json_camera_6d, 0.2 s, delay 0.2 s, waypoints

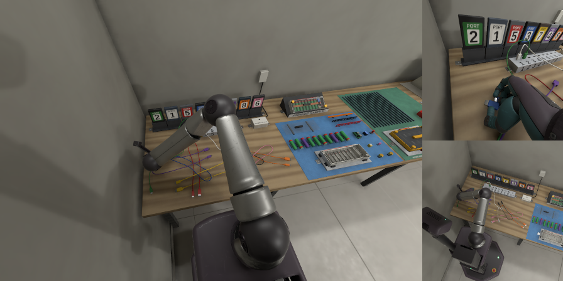R -270 70 906, -40 35 85, 52 -67 53, 13, tips 17 28 107, 17 67 108, 6 44 74, -10 40 66, -21 39 59. Base. Camera 762, 0 -61 -79
{"arm": {"position": [-0.270, 0.070, 0.906], "rotation": [-0.754, -0.650, -0.091, 0.518, -0.675, 0.526], "gripper": 0.013, "thumb": [0.017, 0.028, 0.107], "index": [0.017, 0.067, 0.108], "middle": [0.006, 0.044, 0.074], "ring": [-0.010, 0.040, 0.066], "little": [-0.021, 0.039, 0.059]}, "base": [0.000, 0.000, 0.000]}

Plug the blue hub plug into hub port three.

{"arm": {"position": [-0.261, 0.080, 0.905], "rotation": [-0.754, -0.650, -0.092, 0.518, -0.675, 0.526], "gripper": 0.013, "thumb": [0.017, 0.027, 0.107], "index": [0.017, 0.067, 0.108], "middle": [0.006, 0.044, 0.074], "ring": [-0.010, 0.040, 0.066], "little": [-0.021, 0.039, 0.059]}, "base": [-0.001, 0.000, 0.000]}
